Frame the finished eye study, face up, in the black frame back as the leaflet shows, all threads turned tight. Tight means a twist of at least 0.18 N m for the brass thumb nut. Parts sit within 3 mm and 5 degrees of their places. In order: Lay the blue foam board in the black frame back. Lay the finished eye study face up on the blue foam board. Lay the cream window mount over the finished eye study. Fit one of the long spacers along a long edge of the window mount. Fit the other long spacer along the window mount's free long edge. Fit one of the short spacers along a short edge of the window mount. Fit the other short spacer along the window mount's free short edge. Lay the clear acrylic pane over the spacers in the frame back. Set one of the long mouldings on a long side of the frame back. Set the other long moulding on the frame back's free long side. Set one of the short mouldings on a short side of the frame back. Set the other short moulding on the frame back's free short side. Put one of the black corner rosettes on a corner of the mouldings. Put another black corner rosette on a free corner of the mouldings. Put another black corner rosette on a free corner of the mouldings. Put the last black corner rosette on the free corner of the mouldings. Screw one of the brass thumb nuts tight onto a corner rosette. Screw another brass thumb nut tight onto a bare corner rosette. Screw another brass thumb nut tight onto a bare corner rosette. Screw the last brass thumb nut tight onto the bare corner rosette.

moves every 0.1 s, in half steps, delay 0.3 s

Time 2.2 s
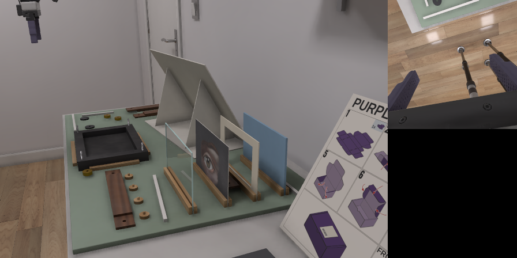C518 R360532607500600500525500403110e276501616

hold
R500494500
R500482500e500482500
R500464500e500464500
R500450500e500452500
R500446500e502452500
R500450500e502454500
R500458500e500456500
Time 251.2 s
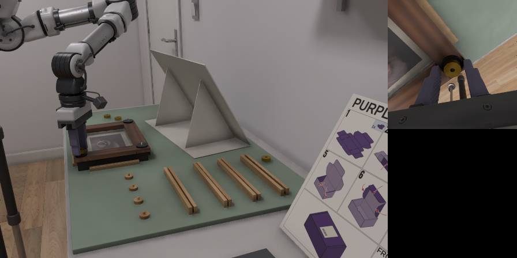C518 R419596503500600500494500400035e442505583

hold
R500500500500498500500
hold
hold
R500486500
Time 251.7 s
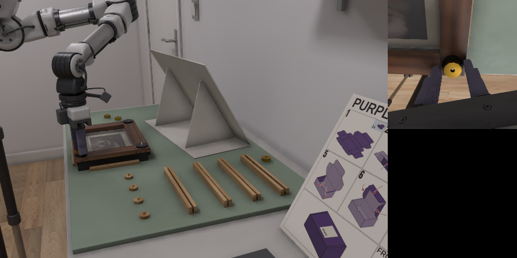C518 R419596503500600500553500415035e443506583

R500470502500500500510
R502462514500496500500
R503462533500490500500
R506476560500480500500
R508490583500472500500
R509504603500466500500
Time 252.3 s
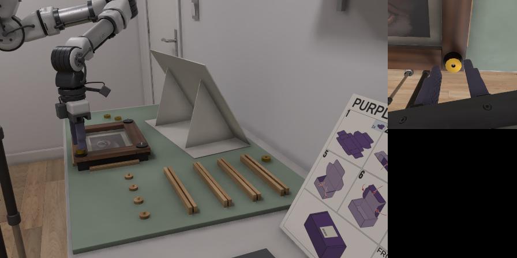C518 R419591504500600500554500416035e442503585

R509510611500462500500
R511514615500460500500
R511514615500460500500
R511514615500462500500
R511512615500462500500
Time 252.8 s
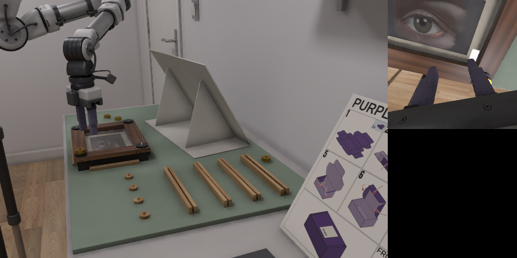C518 R421589525500600500573500432045e432498609

R511512615502462500500
R509512615502460500500
R509512615500460500500
R506514617500462500500
R505512616500462500500e386500550
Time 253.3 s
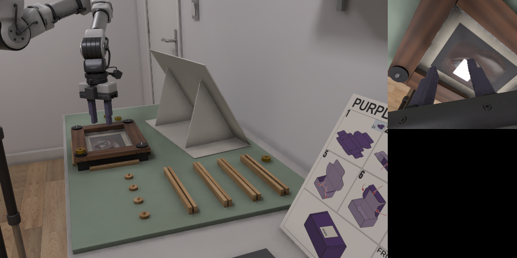C518 R423592555500600499592500461045e409495635

R501512616502462500500e382526549
R499512615502460500500e383530541
R497512615500460500500e394514525
R495512611500462500500
R495510603500466500500
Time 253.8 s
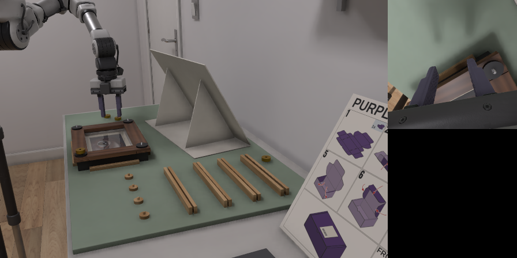C518 R425596584500600499600500495045e379495651

R495508578502474500500
R498506550502484500500
R500502524502492500500
hold
R500500500
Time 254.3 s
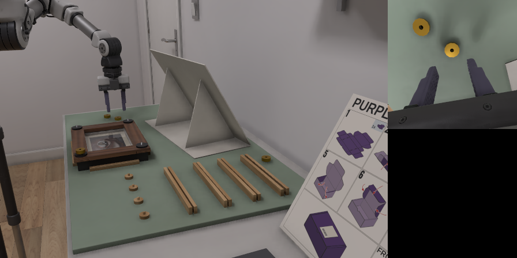C518 R423598610500600499597500526045e357497654

hold
R500502498
R500514498
R500528498
R500536498
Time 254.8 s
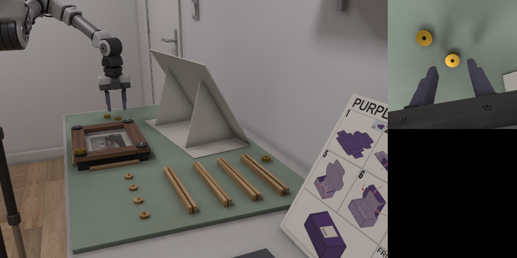C518 R423599613500600500595500530045e356497654

R500534500
R498528500
R500522500
R500514498
hold
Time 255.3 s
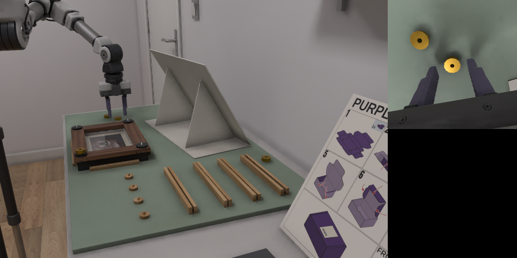C518 R423605613500600500596500530045e358501655

R500500500500500498500
R500498500500500498460
R500500500500500500460
R500500500500500500460
R500500500500500500463
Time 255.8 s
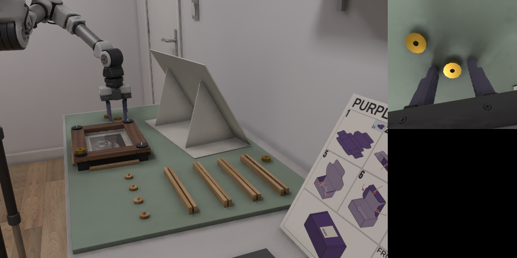C518 R423608613500600500596500529045e359503656

hold
hold
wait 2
R500484500
R500468498
R502456490500496500500
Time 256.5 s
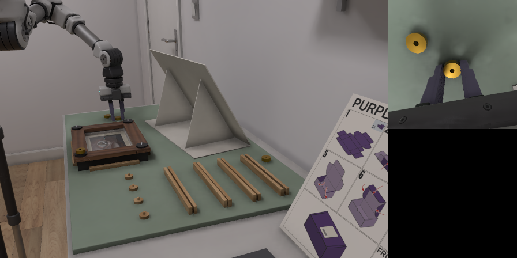C518 R423608613500600500596500529025e359503656

R506452479500492500500
R515456458500484500500
R523466435500476500500
R529476414500468500500
R533482402500462500500
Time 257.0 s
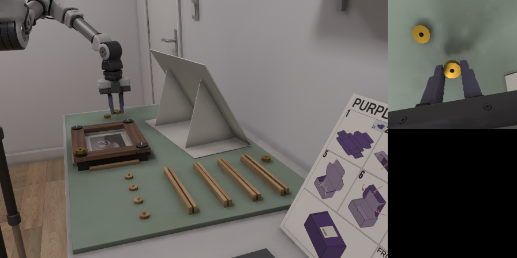C518 R424600611501600500595499532025e358498655

R534486396498460500500
R536486397498460500500
R536486397498460500500
R536486397500460500500
R534486396500460500500
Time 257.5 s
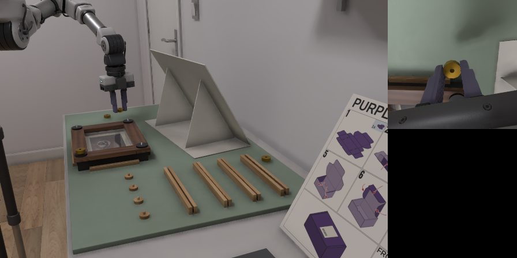C518 R431594590501600500582499557025e377498652

R534486396500460500500
R536486397498460500500
R536486397500460500500
R534486396500460500500
R534488396500460500500
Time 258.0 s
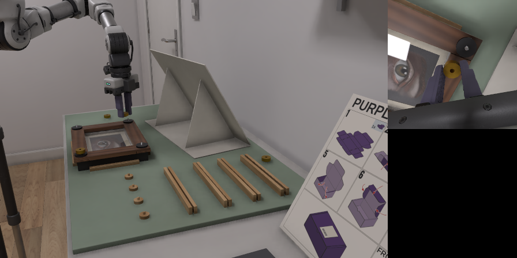C518 R440590563500600500557500582025e405500640

R536490397498460500500e571514417
R536490397498460498500e566516412
R534492398500462498500
R531494404500464500500
R525496427500472500500
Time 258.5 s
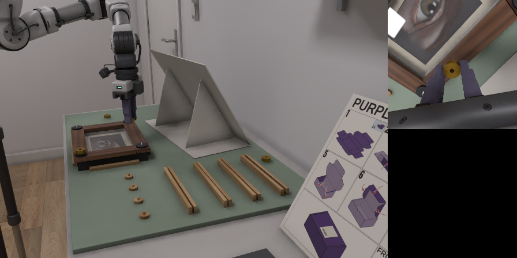C518 R449587537499600501525500597025e426502619

R516496454500482498500
R508498479498492498500
hold
hold
hold
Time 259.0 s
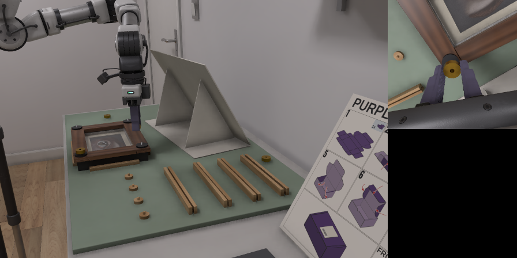C518 R456586516500600501498499600025e437504600

R504506501
R506514501
R510524502500498502500
R512530502
R510528502
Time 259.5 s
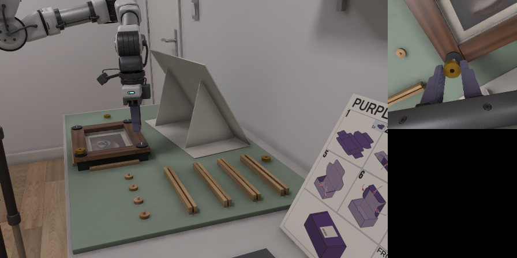C518 R457586515500600500497500600025e438504600

R508522501
R504514499
R502512500
R500512500
R500512500
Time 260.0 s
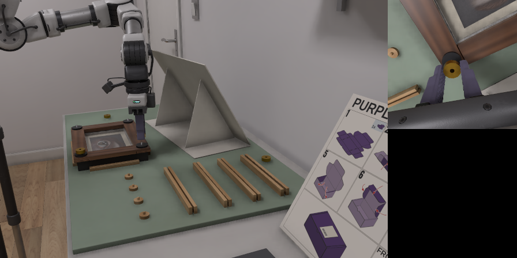C518 R459593516499600500496500600025e439508599

R500512500
R500510500
hold
hold
R500504500500544500500
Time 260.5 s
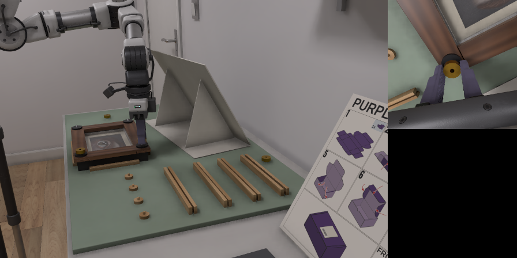C518 R459596516499600500496500600025e439510599

R500504500500588500500
R500504500500612500500
R500504500500614500500
R502504502500614500500
R502504502500614500500
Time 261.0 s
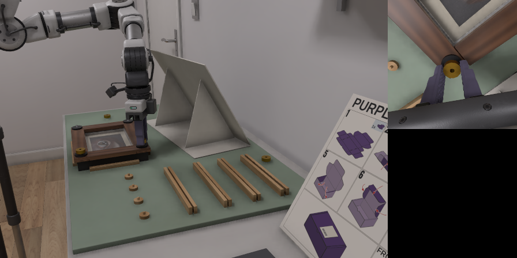C518 R459596516500600500524500597025e439510599

R502504502500614500500
R502504502500614500500
R504504503500614500500
R504504503500614500500
R504504503500614498500
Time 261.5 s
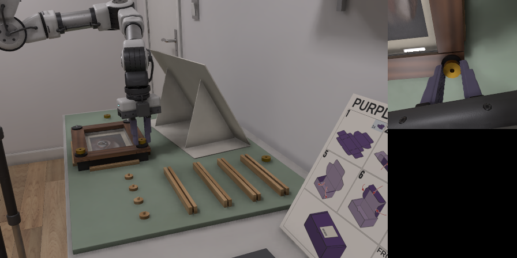C518 R459596515500600500595500532025e439511599

R506502503500614498500
R506502503500614498500
R506502503500614498500
R504502501500614500500
R504502501500614500500
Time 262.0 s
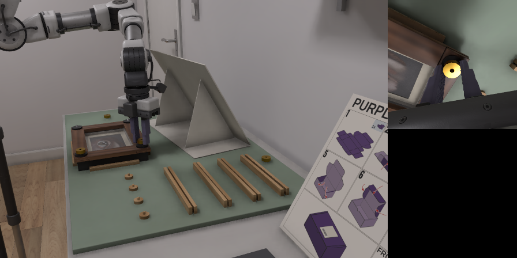C518 R459596515500600500579500438025e439512599

R504502501498616498500
R504502499498616498500
R504502499500614498500
R504502499500614500500
R502502498498614500500
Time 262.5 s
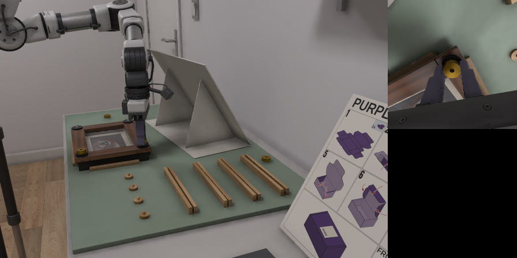C518 R459596516499600500491500400025e439512600

R503502496498608500500
R503502496498570500500
R503502496498530500500
hold
hold
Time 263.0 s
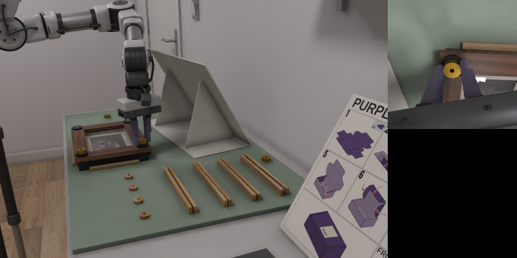C518 R459596516499600500412499452024e439512600

R501502496500500500510
R501502496500500500508
hold
hold
R500500500498492500500
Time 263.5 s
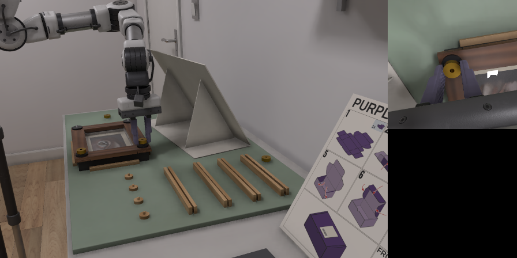C518 R459596516499600501407500464024e439512600

R500500500498454500500
R500500500500412500500
R500500500500388500500
R500500500500382500500
R500500500500382500500
